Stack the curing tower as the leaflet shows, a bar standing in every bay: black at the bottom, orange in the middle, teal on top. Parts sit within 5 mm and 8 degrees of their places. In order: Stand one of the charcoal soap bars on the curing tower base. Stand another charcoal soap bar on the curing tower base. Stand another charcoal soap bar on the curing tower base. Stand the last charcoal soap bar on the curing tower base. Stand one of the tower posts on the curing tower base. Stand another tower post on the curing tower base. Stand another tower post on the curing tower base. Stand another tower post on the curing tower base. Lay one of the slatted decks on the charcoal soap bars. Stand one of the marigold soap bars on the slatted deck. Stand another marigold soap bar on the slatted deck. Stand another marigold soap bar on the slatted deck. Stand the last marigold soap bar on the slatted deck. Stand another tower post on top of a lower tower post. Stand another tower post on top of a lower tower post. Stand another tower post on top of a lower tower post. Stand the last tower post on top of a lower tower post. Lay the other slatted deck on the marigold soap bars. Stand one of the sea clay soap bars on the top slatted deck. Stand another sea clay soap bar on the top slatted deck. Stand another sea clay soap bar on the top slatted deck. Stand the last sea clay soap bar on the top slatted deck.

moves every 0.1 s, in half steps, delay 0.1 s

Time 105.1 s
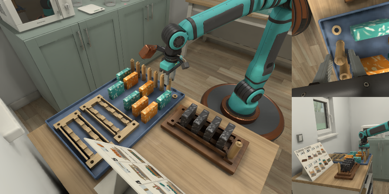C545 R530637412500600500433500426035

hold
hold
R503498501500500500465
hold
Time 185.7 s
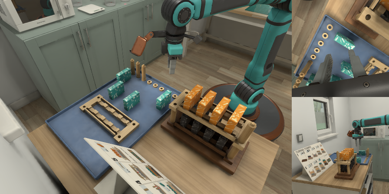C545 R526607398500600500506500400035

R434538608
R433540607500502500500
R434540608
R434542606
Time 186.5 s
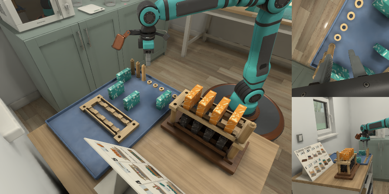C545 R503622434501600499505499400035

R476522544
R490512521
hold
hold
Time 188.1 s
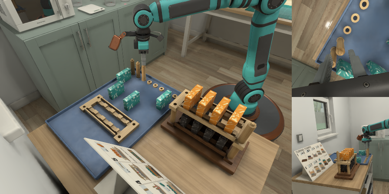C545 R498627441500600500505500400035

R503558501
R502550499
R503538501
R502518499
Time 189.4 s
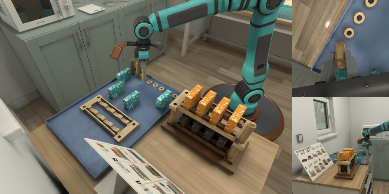C545 R498639441500600500505500400021

R524436475
R544422453
R563416432
R572416419
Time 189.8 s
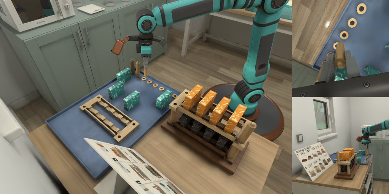C545 R502629436500600500505500400021

R576418414
R576422414
R577424413
R579426412
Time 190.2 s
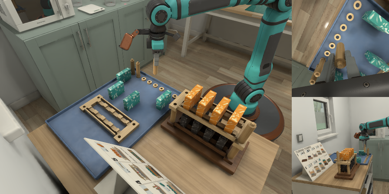C545 R515615422499600500505501400021

R583428410
R581430408
R581432408499498498500
R581434408
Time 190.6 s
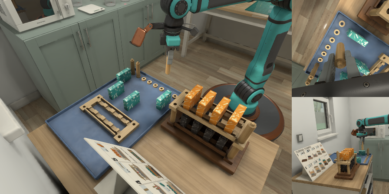C545 R528603407499600501505501400021

R583436407
R584440404
R585442403
R585444403
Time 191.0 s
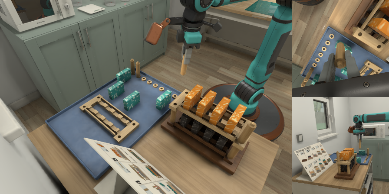C545 R542593391500600501506501400021

R585448403
R587450402
R588456399
R588460399
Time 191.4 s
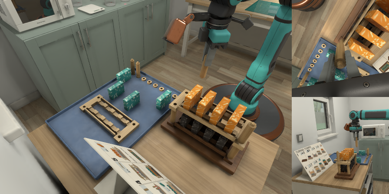C545 R557584374500600501506501400021

R589468398
R589478398
R591490397497498499500
R590504396
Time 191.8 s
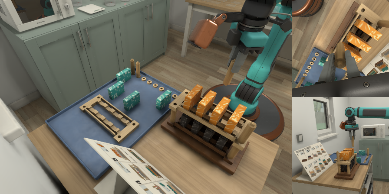C545 R572579357500600501506501400021

R586528400
R578554410
R562582430
R544598451
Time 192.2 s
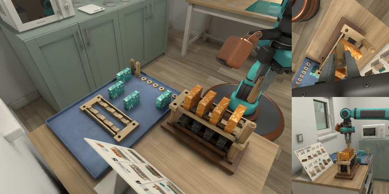C545 R586584340500600500507500400021

R527592471
R513574487500500500500
R505542497
hold
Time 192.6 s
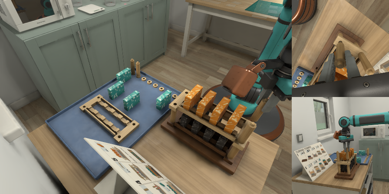C545 R590599335500600500507500400021

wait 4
R499498503
R498498504
hold
hold
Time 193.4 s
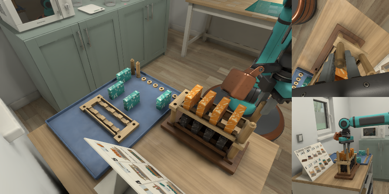C545 R590601335500600500507500400021

hold
R501506502
R501514502
R501518502
R501518502
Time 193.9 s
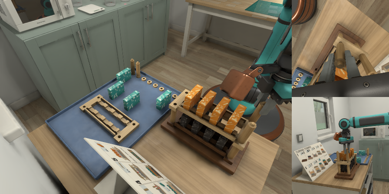C545 R590602335500600500507500400021

R501516502
R501516502
hold
hold
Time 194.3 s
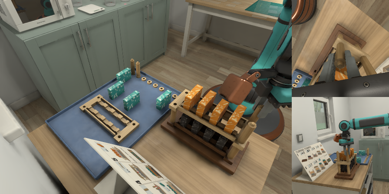C545 R590605335500600500507500400021

hold
R501500502500500500514
hold
hold
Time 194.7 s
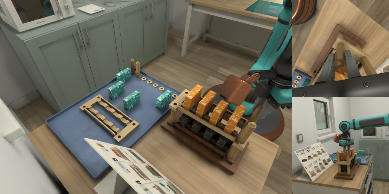C545 R590606335500600500507500400031

hold
R502494503
R501478502
R499460503
R497436507
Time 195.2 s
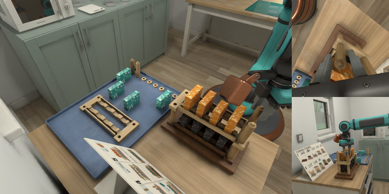C545 R590606335500600500507500400035

R490424514
R471434537
R450456560
R428482584
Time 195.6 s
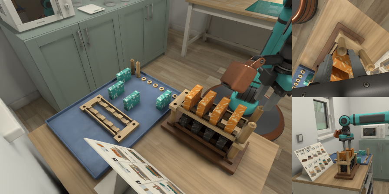C545 R589595337500600500507500400035

R417496597
R413506605
R411512606
R411516606
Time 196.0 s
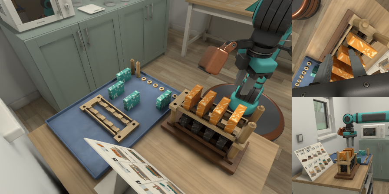C545 R575593352500600500507500400035

R410518604
R412520603501502502500
R412522603
R412524603
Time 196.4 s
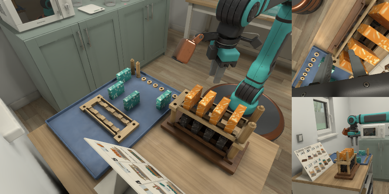C545 R560596369500600500507500400035

R412526603
R412528603
R412528603
R413530602
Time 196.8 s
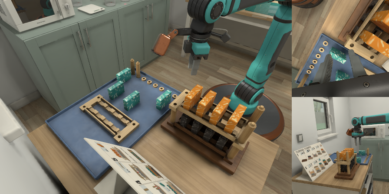C545 R544601387500600500506500400035

R413530602
R412532601
R412532601
R412534601
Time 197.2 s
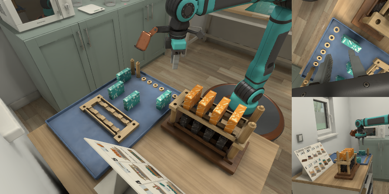C545 R529606404500600500506499400035

R413534602
R412536601500502500500
R414536600
R416540598
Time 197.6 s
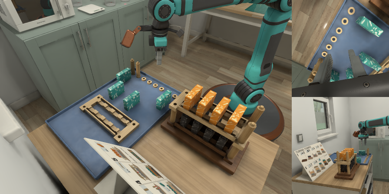C545 R514612421500600499506499400035

R416540598
R419542596
R424544589
R441542571
